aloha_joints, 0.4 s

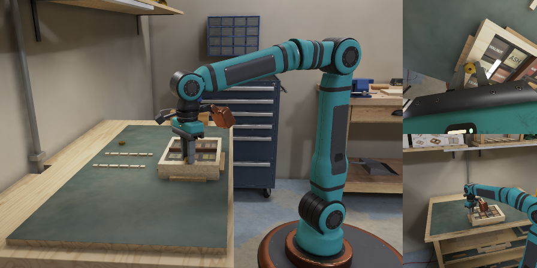R joints -26 -5 106 0 78 168, 555 235 86, 0 0 -100, 61 -79 1, 24. Base. Camera 443 1218 466, 7 -95 -29, -100 -7 -1
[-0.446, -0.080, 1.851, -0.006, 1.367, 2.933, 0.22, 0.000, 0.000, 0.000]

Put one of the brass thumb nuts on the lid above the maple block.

[-0.447, -0.081, 1.853, -0.005, 1.368, 2.444, 0.36, 0.000, 0.000, 0.000]
